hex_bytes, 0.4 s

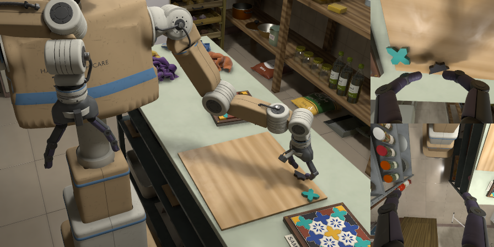R -225 604 739, 0 100 0, 92 0 39, 126, tips 0 -74 146, 0 74 147. L 397 991 1113, 19 97 12, -53 -1 85, 38, tips 0 27 130, 0 -27 131. Base. Camera 1843, 0 58 82, 100 0 0

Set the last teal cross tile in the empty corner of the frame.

7FB8017FE80080080000080080080080080080090B4EB88983279B8D1B31800800800800800800800800800
